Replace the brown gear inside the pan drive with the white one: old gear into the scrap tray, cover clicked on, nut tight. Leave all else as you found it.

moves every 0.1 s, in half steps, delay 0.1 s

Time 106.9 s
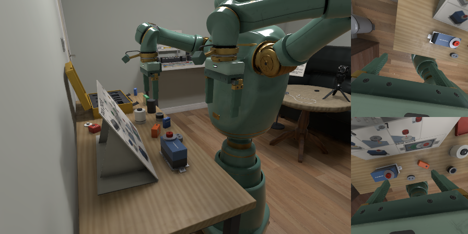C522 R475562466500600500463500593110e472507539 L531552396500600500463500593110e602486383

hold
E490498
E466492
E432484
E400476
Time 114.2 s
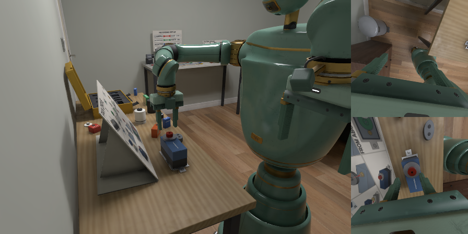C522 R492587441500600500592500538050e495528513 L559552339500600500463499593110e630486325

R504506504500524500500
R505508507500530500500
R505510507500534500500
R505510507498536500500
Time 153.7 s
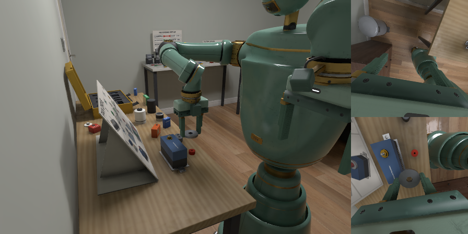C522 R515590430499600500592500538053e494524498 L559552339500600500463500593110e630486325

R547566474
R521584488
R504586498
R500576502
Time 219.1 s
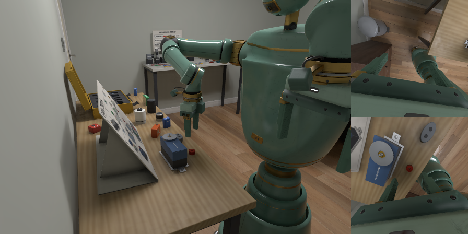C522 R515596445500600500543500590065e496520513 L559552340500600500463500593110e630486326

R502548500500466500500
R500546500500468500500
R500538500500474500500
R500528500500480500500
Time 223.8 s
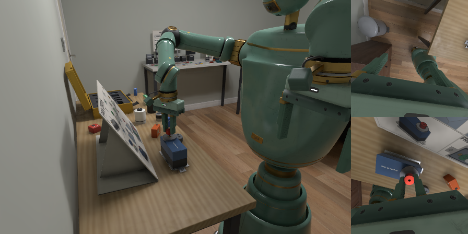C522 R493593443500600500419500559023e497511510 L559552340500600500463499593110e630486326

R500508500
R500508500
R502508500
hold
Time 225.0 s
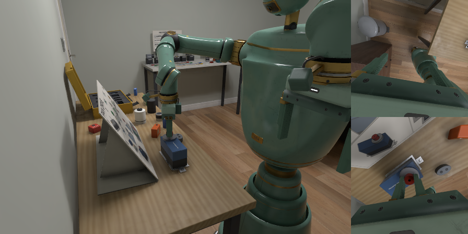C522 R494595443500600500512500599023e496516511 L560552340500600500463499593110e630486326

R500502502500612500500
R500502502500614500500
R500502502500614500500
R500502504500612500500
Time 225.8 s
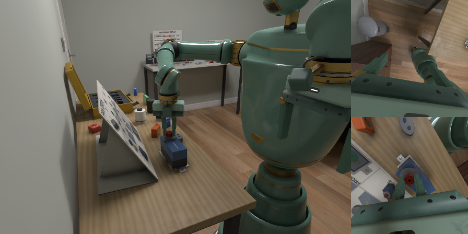C522 R494595443500600500598500478023e496524513 L559552340500600500463499593110e630486326

R500502502500614498500
R500502502500614498500
R500500502500612500500
R500500502500612500500
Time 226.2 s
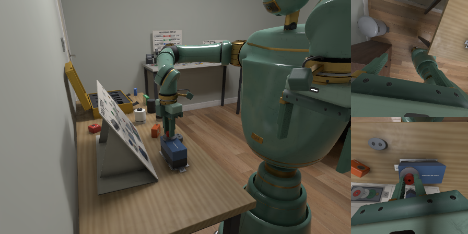C522 R494595443500600500549500413023e496529514 L559552340500600500463499593110e630486326

R500500502500612498500
R500500502500612498500
R500500502500612500500
R500500502500610500500
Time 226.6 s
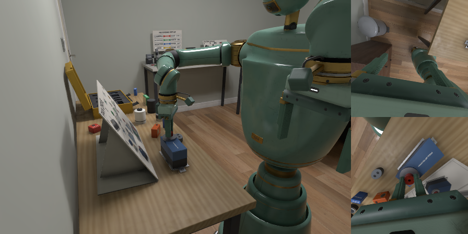C522 R494595443500600500468500405023e496535515 L559552340500600500463499593110e630486326

R500500502500612498500
R500500502500612500500
R500500500500612500500
R498500500500612498500
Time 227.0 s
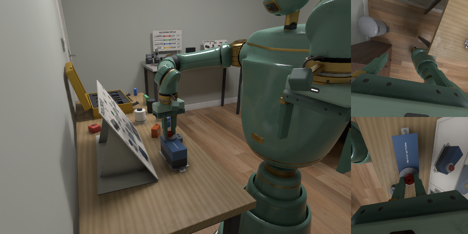C522 R494596443500600500408500460023e497540516 L560552340500600500463499593110e630486326

R498500500500604500500
R498500500500566500500
hold
hold
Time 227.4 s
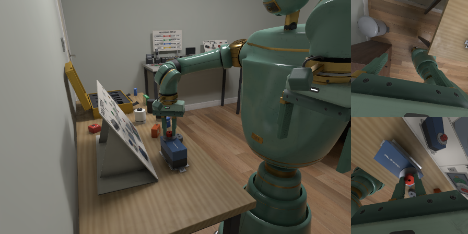C522 R494596443500600500402500520023e498546515 L560552340500600500463499593110e630486326

hold
R498498500498500500512
R498498500498492500500
R500498500500452500500
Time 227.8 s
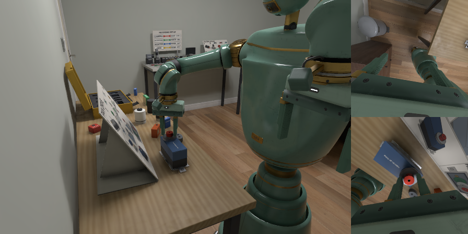C522 R493595443500600499402500520035e498546515 L559552340500600500463499593110e630486326

R500498500500410502500
R502498500500392500500
R502500500500388500500
R500500500500390500500
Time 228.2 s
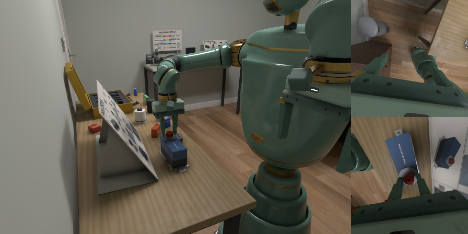C522 R493595443501600500410500456035e497542515 L559552340500600500463499593110e630486326

R500498500500390502500
R502498500500390502500
R502500502500390500500
R502500500500390500500
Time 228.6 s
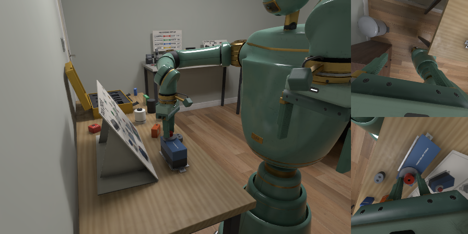C522 R493595443500600500472500404035e496535515 L559552340500600500463499593110e630486326

R502498500500390500500
R502498500500390500500
R500498502500390500500
R500500502498392500500
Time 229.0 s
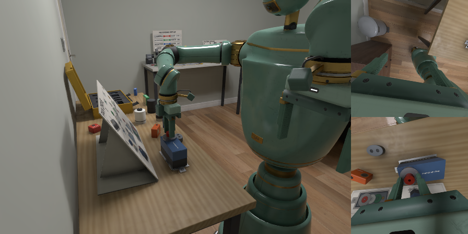C522 R494595443500600501552500415035e496530514 L559552340500600500463499593110e630486326

R500500500498390500500
R500498500500390500500
R500498500500390500500
R502498500500390500500
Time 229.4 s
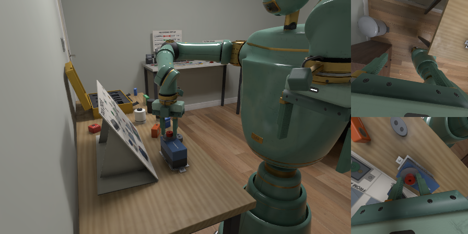C522 R493595443500600501598500481035e496525513 L559552340500600500463499593110e630486326

R502500500498390500500
R500498500498390500500
R500500502500390500500
R500500500500390502500
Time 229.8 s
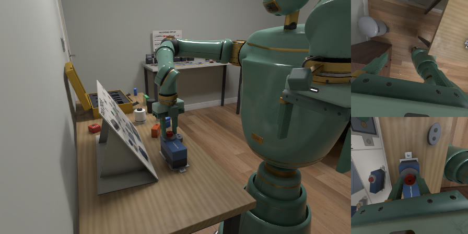C522 R493595443500600500580500560035e496521513 L559552340500600500463499593110e630486326

R502498500500390500500
R502498500500390500500
R502500500500390500500
R500498500500388500500
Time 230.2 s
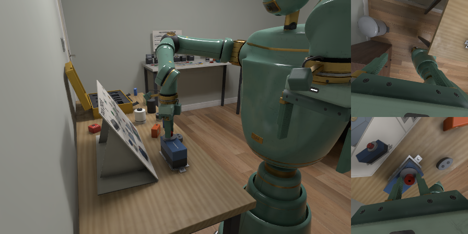C522 R493595443500600500510500599035e496517511 L559552340500600500463499593110e630486326

R500498502500390500500
R500498500498390500500
R502500500500398500500
R502500500500436500500
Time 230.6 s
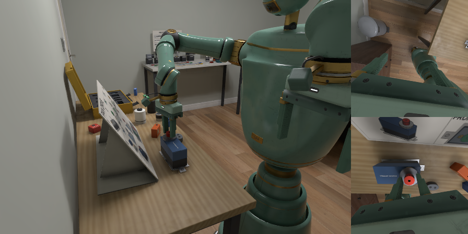C522 R493595443500600499434500575035e497514511 L559552340500600500463499593110e630486326

R502500500500478500500
R500500502500496500500
R500498502
hold
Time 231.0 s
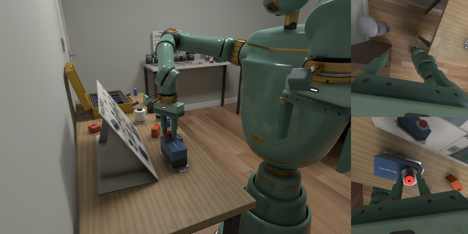C522 R493596443500600500421500561035e497513510 L559552340500600500463499593110e630486326

R502498500500502500465
hold
hold
hold
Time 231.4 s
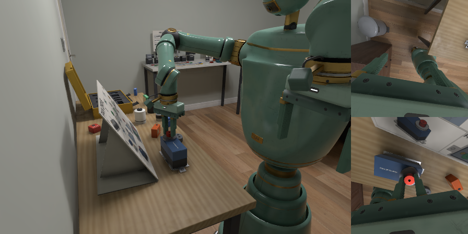C522 R494595443500600500421500561024e497513510 L559552340500600500463499593110e630486326

R500500500500506500500
R500500500500546500500
R500500500500588500500
R500500500500608500500
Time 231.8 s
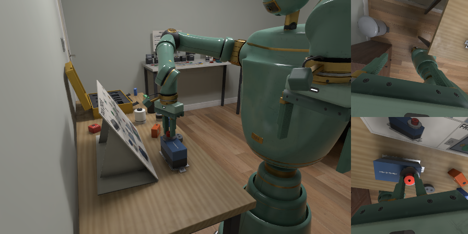C522 R494595443500600500437500578024e497514510 L559552340500600500463499593110e630486326

R500500502500610500500
R500500502500612500500
R500500502500612500500
R500500502500610500500
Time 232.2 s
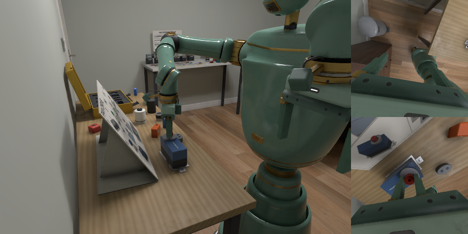C522 R494595443499600500516500599024e496517512 L560552340500600500463499593110e630486326

R500500502500610498500
R498500502500612498500e500510504
R498500502500612500500
R498500502502612500500
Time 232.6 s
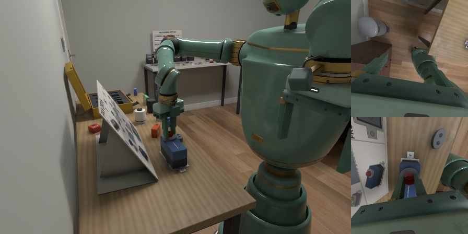C522 R494595443500600500583500555024e496520513 L560552340500600500463499593110e630486326

R500500502502610500500
R500500502500610500500
R500500502500612498500
R500500502500614498500
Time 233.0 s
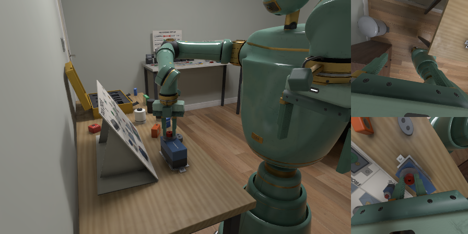C522 R494596443500600500597500475024e496524513 L559552340500600500463499593110e630486325

R500500502500612498500
R500500502500610498500
R500500502500612498500
R500500502500612500500
